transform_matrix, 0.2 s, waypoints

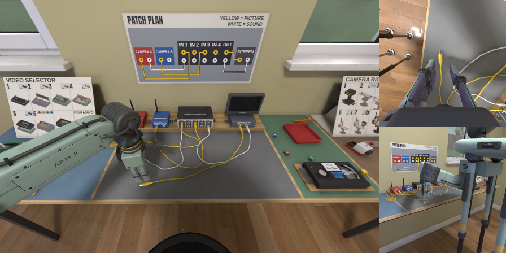R 533 168 85, 4 1 -100, 97 23 4, 32. Base. Head 0 41. Camera 240 0 551, 76 0 -66, 0 -100 0
matrix: -0.227 0.973 0.038 0.533 0.974 0.227 0.009 0.168 0.000 0.039 -0.999 0.085; gripper: 0.032
base: 0.000 0.000 0.000
head: 0.000 0.714

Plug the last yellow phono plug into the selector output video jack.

matrix: -0.272 0.962 0.006 0.526 0.962 0.272 -0.004 0.174 -0.005 0.005 -1.000 0.079
